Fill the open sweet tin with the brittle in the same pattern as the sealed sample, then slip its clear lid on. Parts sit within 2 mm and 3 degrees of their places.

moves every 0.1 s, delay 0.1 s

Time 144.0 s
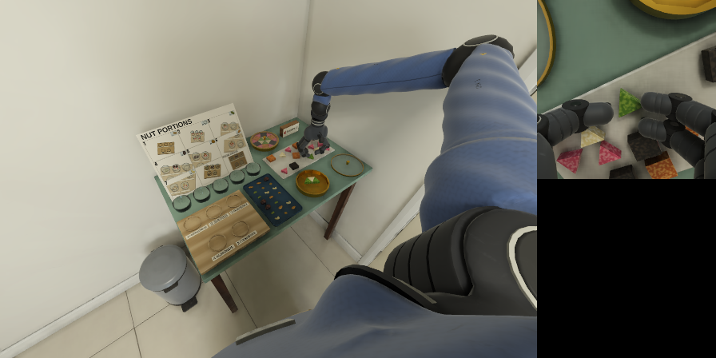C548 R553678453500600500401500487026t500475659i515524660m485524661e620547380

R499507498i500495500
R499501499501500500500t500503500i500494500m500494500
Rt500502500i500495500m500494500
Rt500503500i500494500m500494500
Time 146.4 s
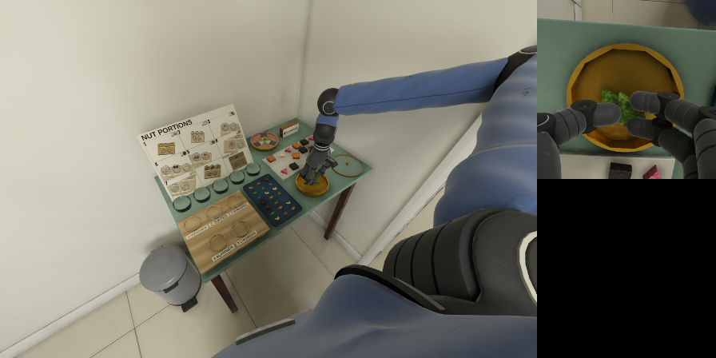C548 R549675405500600500419501441007t500483659i515513661m485511661e640548365

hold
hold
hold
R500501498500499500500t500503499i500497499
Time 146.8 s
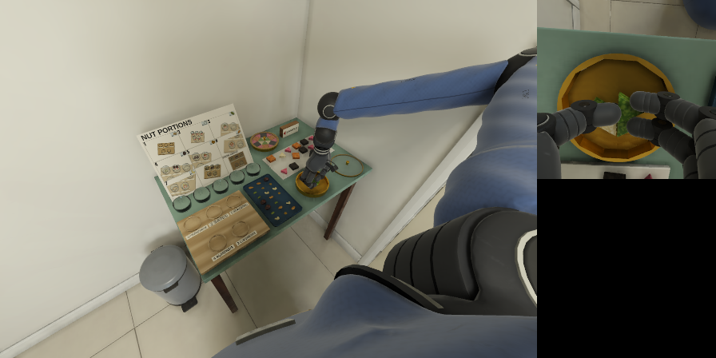C548 R548676403500600500419500441007t500483659i515513661m485511661e640548365

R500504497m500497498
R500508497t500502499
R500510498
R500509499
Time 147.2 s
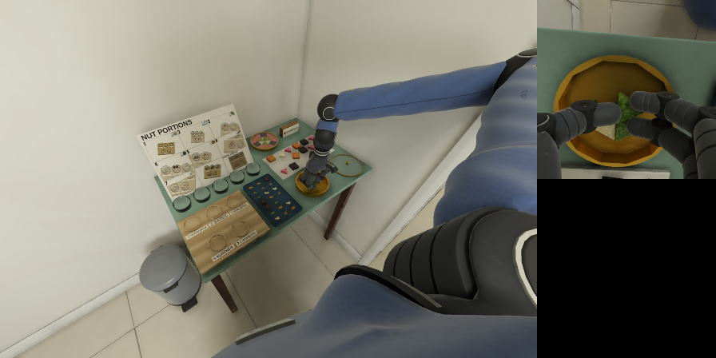C548 R549679403500600500420500440007t500483659i515512661m485511661e640549365

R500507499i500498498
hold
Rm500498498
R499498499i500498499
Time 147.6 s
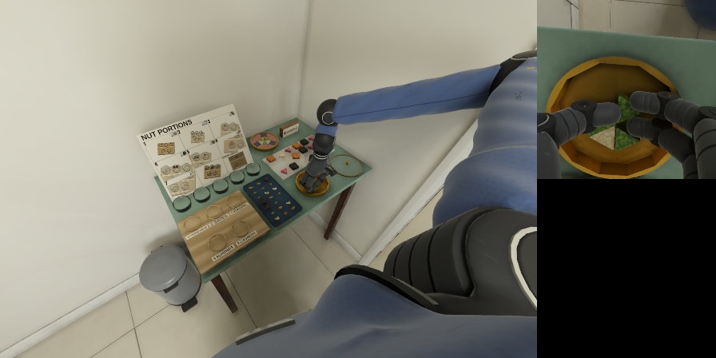C548 R549682403500600500420500440007t500483659i515513661m485511661e639550366

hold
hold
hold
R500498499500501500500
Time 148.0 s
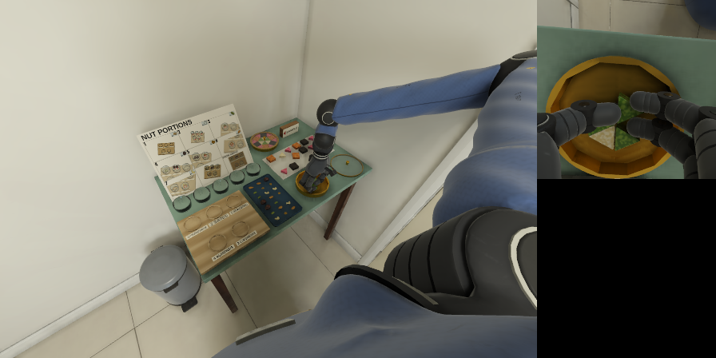C548 R549682403500600500420500440007t500483659i515513661m485511661e639550366

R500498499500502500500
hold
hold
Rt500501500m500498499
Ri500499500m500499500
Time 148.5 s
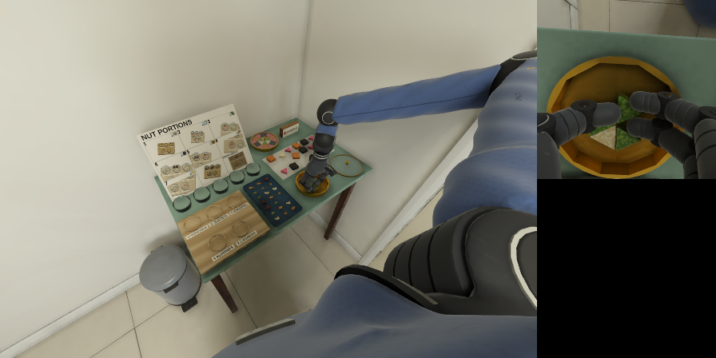C548 R549682403500600500419500442007t500483659i515513661m485511661e639550366

Rt500499500i500501500m500501500
Rt500498500i500503500m500503500
Rt500497500i500504500m500504500
Rt500499500i500504500m500504500
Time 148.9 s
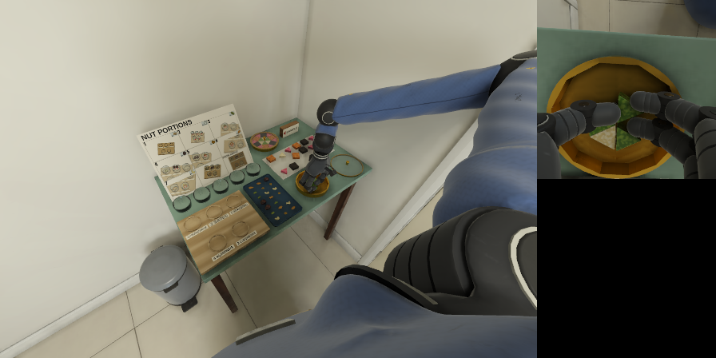C548 R549682403500600500419500442010t500481659i515514661m485513661e639550366

Rm500503500
hold
Rt500501499i500500499
hold
Rt500501500
Rm500500499
hold
R499497499t500496500i500504500m500504499
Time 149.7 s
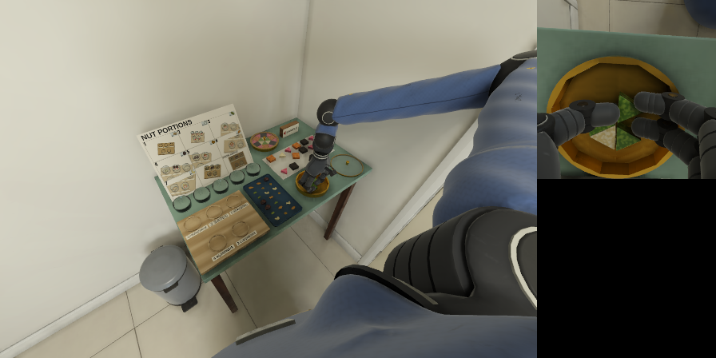C548 R549682403500600500419500442012t500482659i515517660m485516660e639550366

R499494499t500493500i500507500m500507500
R499490500
R495488506
R490488514e491493508
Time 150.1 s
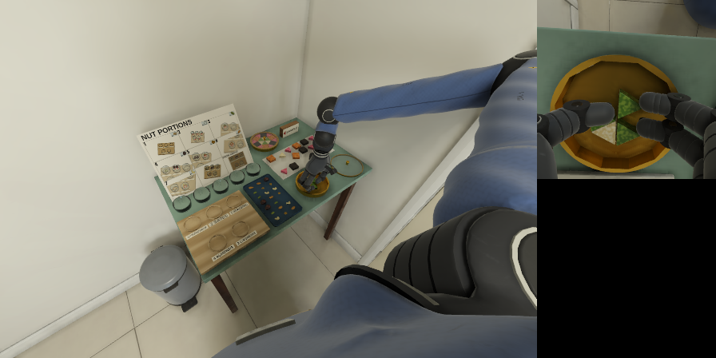C548 R548680404500600500419500442025t500475659i515523660m485522660e639550366

R483490526500501500500e479490517
R476492537
R470494546
R468495550501501500500
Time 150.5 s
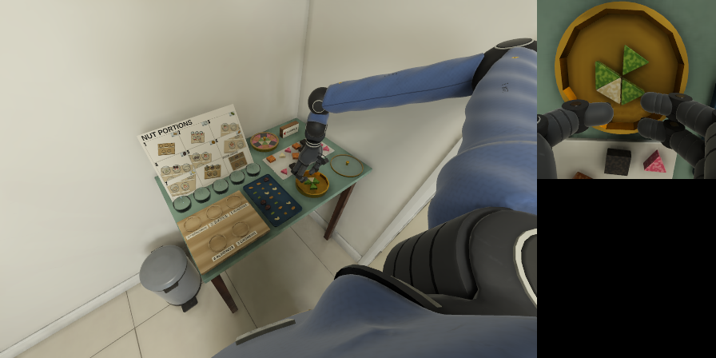C548 R540677417500600499418499442026t500475659i515524660m485523660e631547372

R466496552e455497528
R466497553501501500500e450495528
R468498550501501500500e451498525
R471499544e455502521
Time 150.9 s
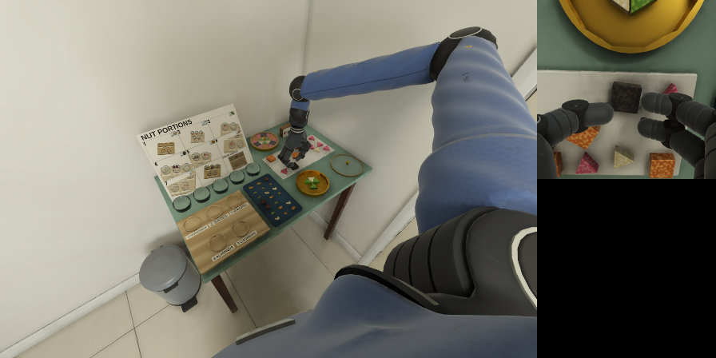C548 R525676441500600499417499444026t500475659i515524660m485523660e607543386

R477501536
R482502528502501500500
R488503517
R493502509
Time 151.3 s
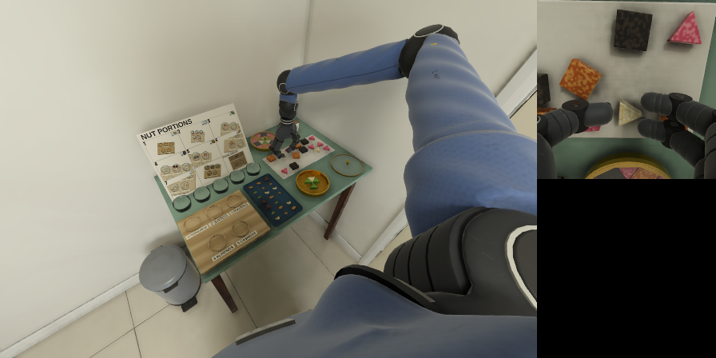C548 R517677454500600499417499444026t500475659i515524660m485523660e594545391

R498500504
hold
hold
R499499498
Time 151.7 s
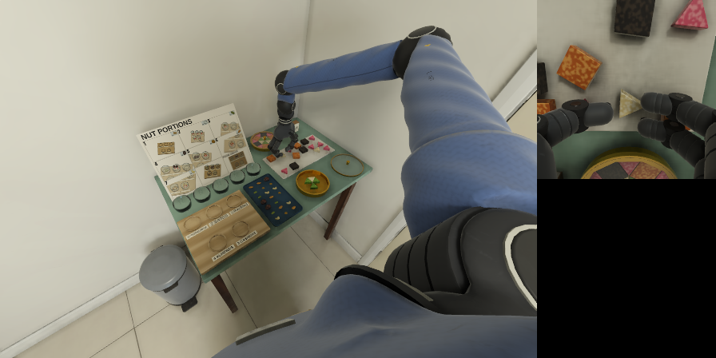C548 R516678455500600500417500444026t500475659i515524660m485523660e593545392

hold
hold
R500504499t500507500i500495500m500495500
R500510500
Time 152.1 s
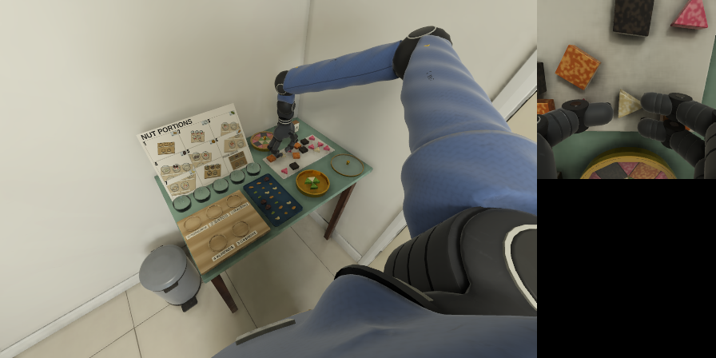C548 R516678455500600500417500444026t500475659i515524660m485523660e593545392

R499508500i500495500m500495500
R499502499t500503500i500495500m500495500
Rt500502500i500495500m500495500
Rt500502500i500495500m500495500
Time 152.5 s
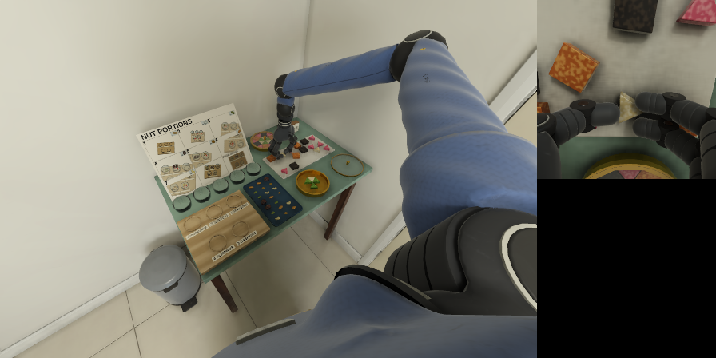C548 R516682455500600500417500444012t500482659i515517660m485517660e592547392

Rt500503500i500495500m500495500
Rt500504500i500495500m500495500
R499497499t500499500i500501500m500495500
R499495498i500500499m500494499
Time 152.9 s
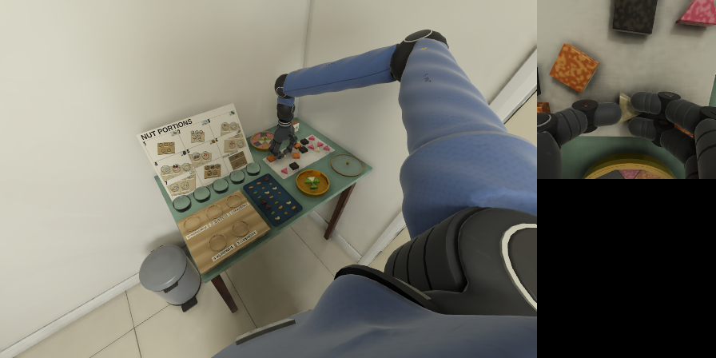C548 R516681455500600500417500444007t500483660i515513661m485512661e592547392

R500491498t500502498i500498499m500498498
R501487498t500505498i500496499
R503486492500502500500
R507486484500504500500t500504498e513494495
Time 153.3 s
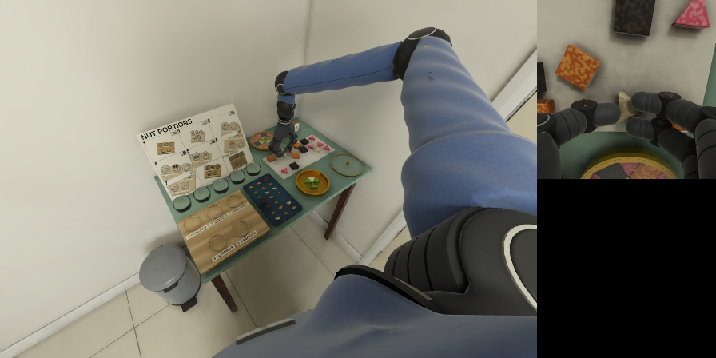C548 R516677454500600500416500445007t500483659i515514661m485511660e595545391

R514488474500511500500i500496498e523497491
R520489464500519500500e531500487
R526493454499529500500e540505482
R527494449499536500500
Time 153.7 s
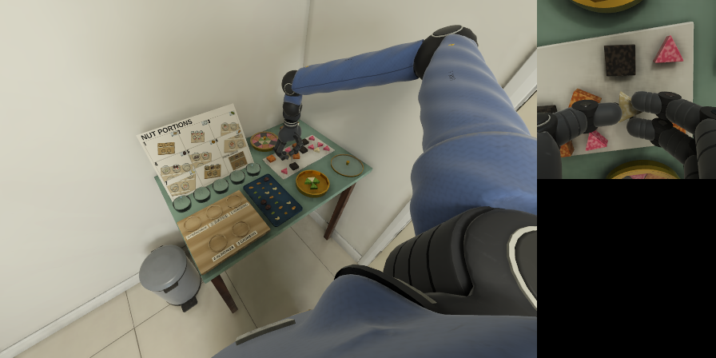C548 R523674443500600501407500463007t500484659i515514661m485511660e604544387

R528497446499540500500i500495497
R529499446499541500500t500504498
R527500449499535500500e539508475
R524502454499527499500e533504478
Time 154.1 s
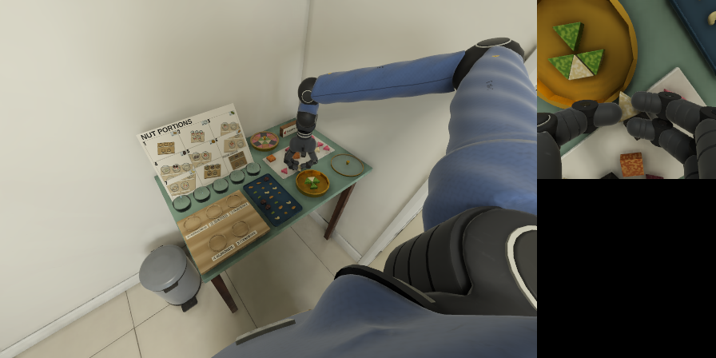C548 R536673419499600501403499524007t500484659i515514661m485511660e628548375

R519503462499517499500
R515505470499509500500
R510504481
R506504488t500503498
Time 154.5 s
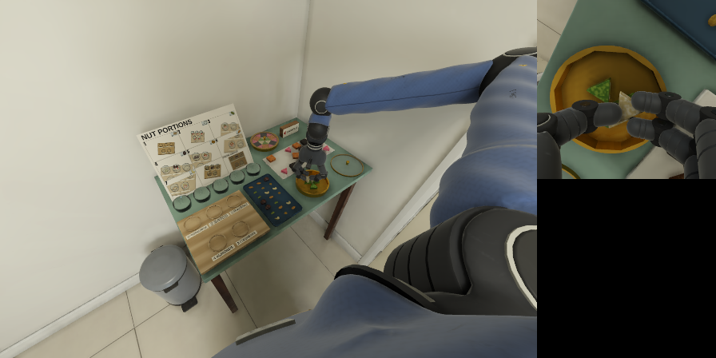C548 R543675407500600501409499541007t500484659i515514661m485511660e635550369

R502502495m500499500
hold
hold
hold
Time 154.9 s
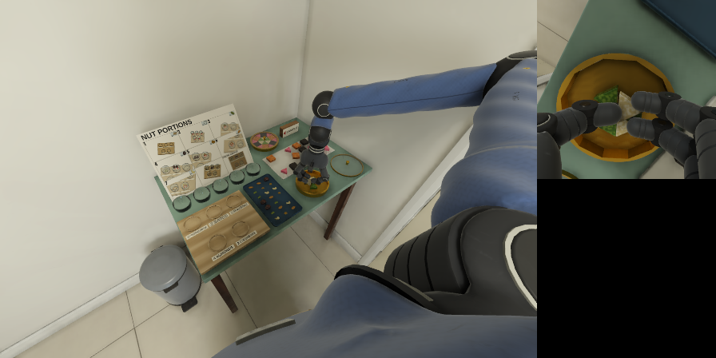C548 R544676406500600500409499541007t500484659i515514661m485512660e637551367

R500500498499500500500i500496498m500499500
R500502498
R500505498
R500508498
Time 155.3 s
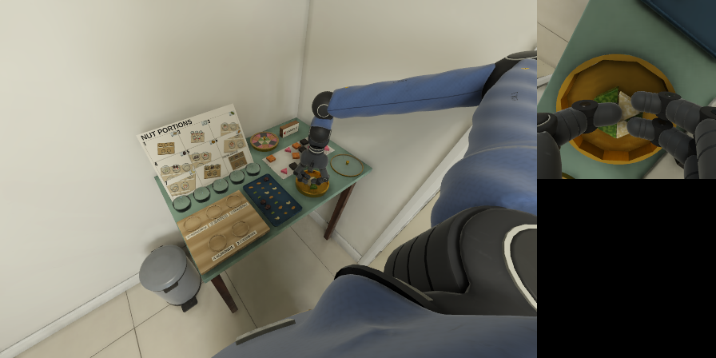C548 R544677405500600499409500541007t500484659i515514661m485512661e637551368

R500508499t500502499
R500505499
R500501499
Ri500497498m500500499
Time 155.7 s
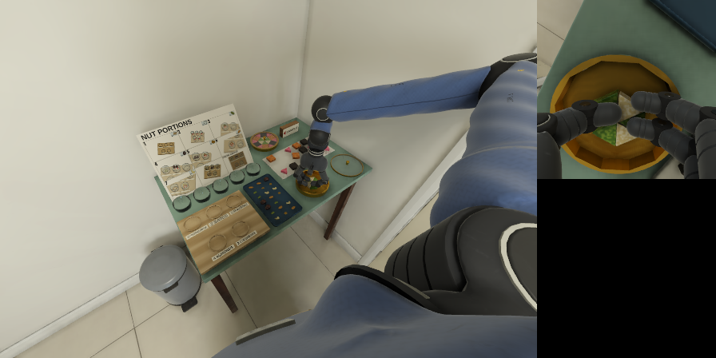C548 R544681405500600499409500541007t500483659i515514661m485512661e636552368

hold
hold
Rt500501499i500499499m500499500
Rt500499500i500500501
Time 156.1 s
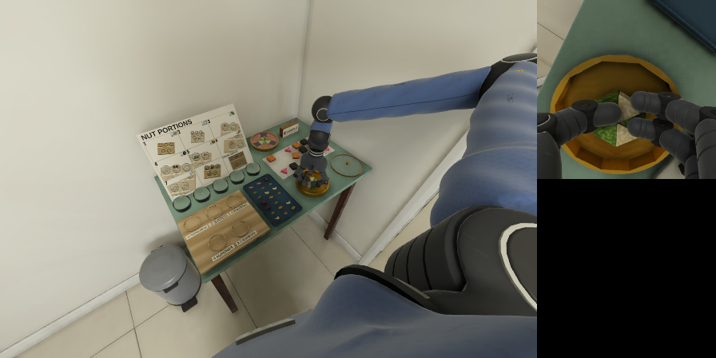C548 R544681405500600499409500541007t500483659i515513660m485512660e636552368

Rt500498500i500502500m500501500
Rt500497500i500503500m500503500
Rt500498500i500504500m500506500
Rm500504500
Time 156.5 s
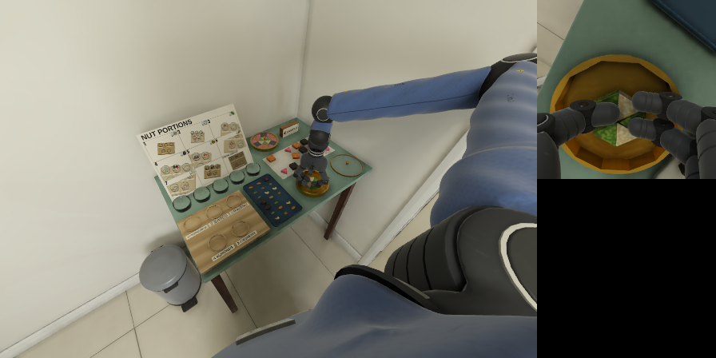C548 R544681405500600499409500541012t500481659i515516660m485515660e636552368

Rt500501499i500501500
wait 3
R499494499t500494500i500507500m500507500
R498490500
R493488504500498499500
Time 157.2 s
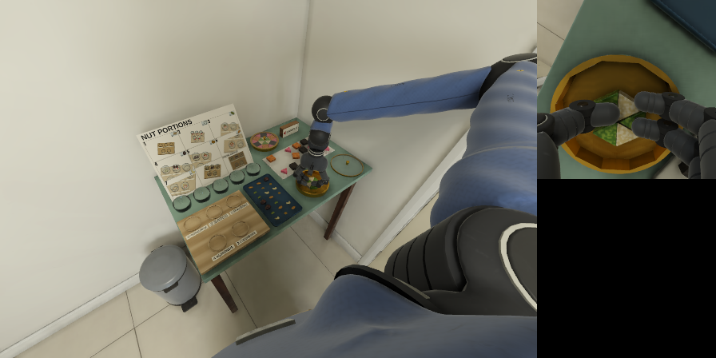C548 R544680405500600499409500541018t500479659i515520660m485520660e637552368

R486489510500496499500e484495512
R474491520500489500500t500499500e473492520
R466494526500481500500
R461497531501476500500
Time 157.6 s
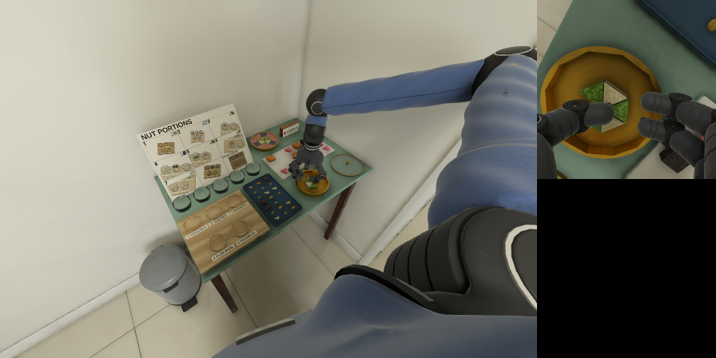C548 R538676410500600499406500533026t500475659i515524661m485523660e631549373

R461499531501476500500
R466501527501482500500e462496522
R474503520501489500500
R483504513501495500500
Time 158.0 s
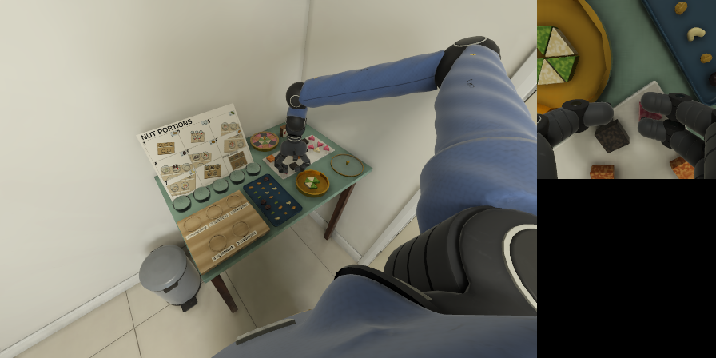C548 R522677424501600499400501500026t500475659i515524661m485523660e611547385

R491503506
R496501501
hold
R499499499
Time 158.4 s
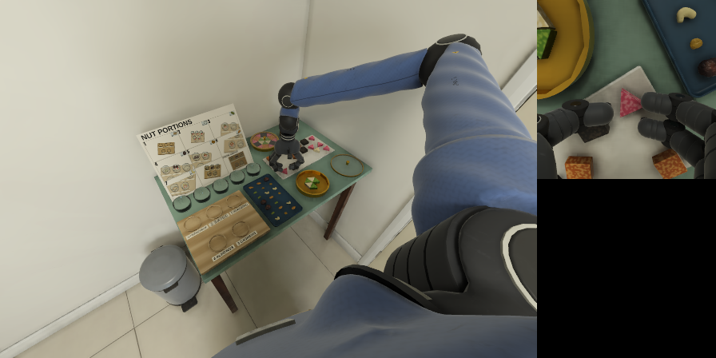C548 R518679427501600500400501498026t500475659i515524661m485523660e608548386

hold
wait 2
R500504498500499500500t500506500i500494500m500495500
R500509498
R500507498m500495500
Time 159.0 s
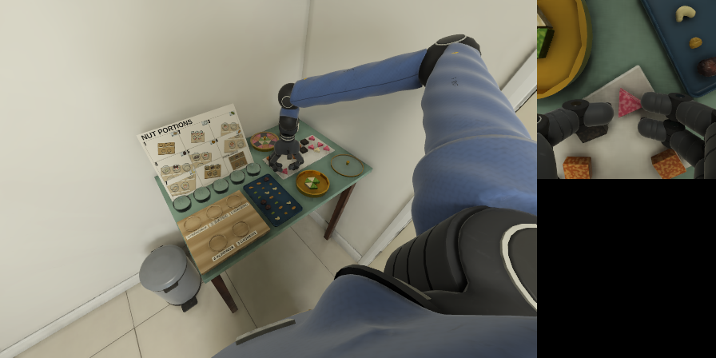C548 R518680427501600500400501497024t500476659i515523661m485523660e608548386

Rt500503500i500494500m500495500
Rt500502500i500494500m500495500
R500498499t500503500i500494500m500495500
Rt500504500i500494500m500495500
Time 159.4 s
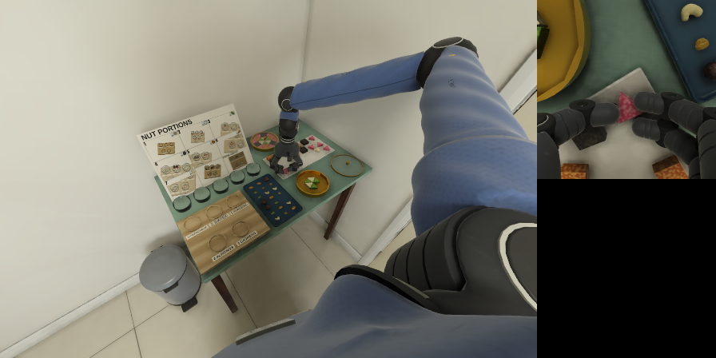C548 R518682427501600500400501497012t500482659i515515661m485516660e607549386

Rt500504500i500494500m500495500
R499497499t500499499i500499499m500494499
R500496499t500499499m500493499
R500492499t500502498i500497498m500498498
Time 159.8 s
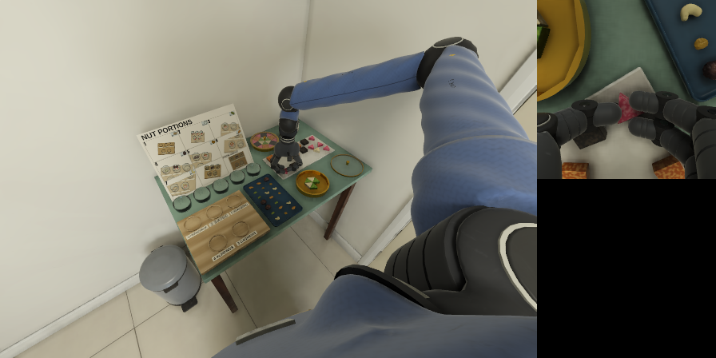C548 R518681427500600500400500497007t500483660i515511662m485513662e607549387

R500487498t500506498i500496498m500499498
R503484497t500505498i500496499m500501498
R508484496500499500500
R518486493500498500500m500499499
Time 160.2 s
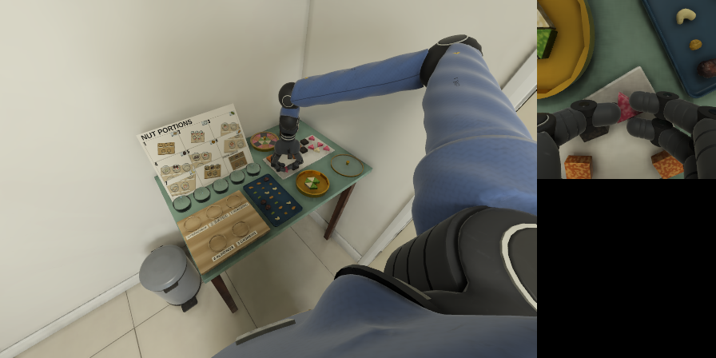C548 R519677426500600500400500497006t500483659i515512661m485512660e609548386

R528489490500497500500
R534493488500496500500e532497482
R535497488500495500500
R530502489
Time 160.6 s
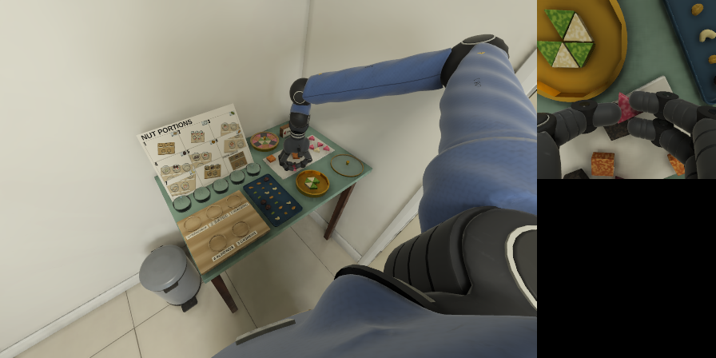C548 R529673423500600500400500493006t500483659i515512661m485512660e620546380

R522504491499498500500
R513505494
R507505497
hold
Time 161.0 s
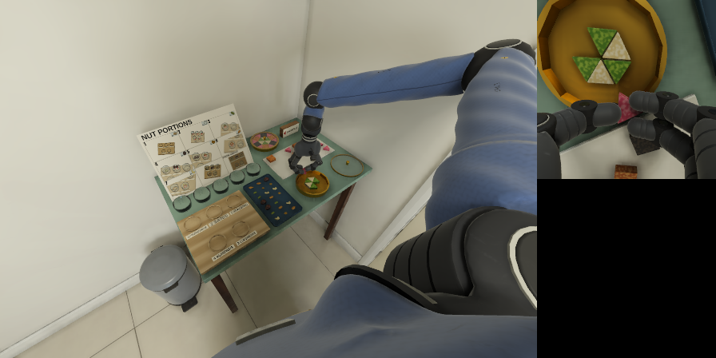C548 R539676420500600500401500489006t500483659i515512661m485512660e628548374

R500500498
hold
hold
R500502499500501500500
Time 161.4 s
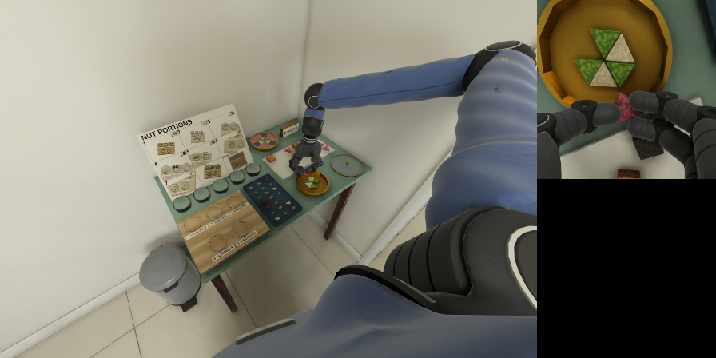C548 R540676420500600499401500489007t500483659i515512661m485512660e628548374

R500506499500502500500t500503499m500499500
R500508499
R499507499
hold
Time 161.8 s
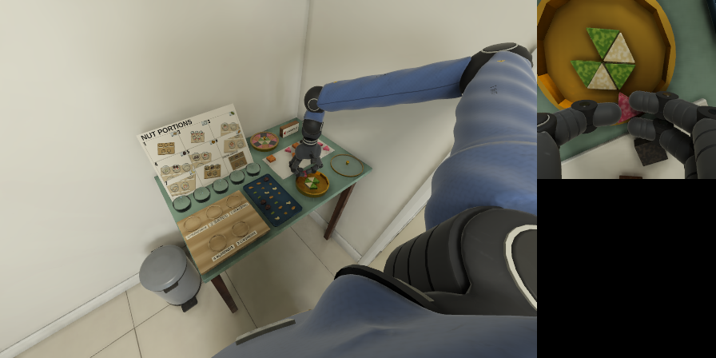C548 R540679420500600499400500491006t500483659i515512662m485512660e628549375

hold
R500498498
hold
Rt500502499i500497498m500499500
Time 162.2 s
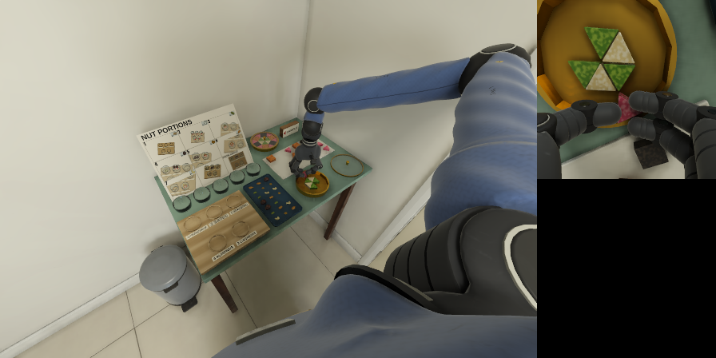C548 R540680420500600499400500491006t500483659i515512661m485512661e628550375

Rt500501500i500499500
Rt500499500i500501500m500501500
Rt500498500i500503500m500503500
Rt500496500i500504500m500504500
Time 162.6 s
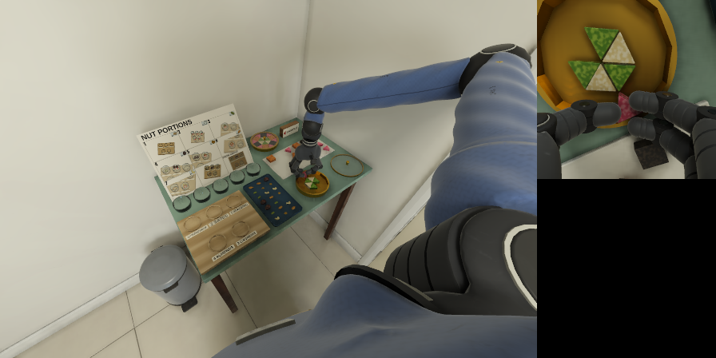C548 R540680420500600499400500491007t500482660i515512662m485513661e628550375

Rt500498500i500506500m500504500
Rt500500499i500504499
Rt500502499i500502499
Ri500500499
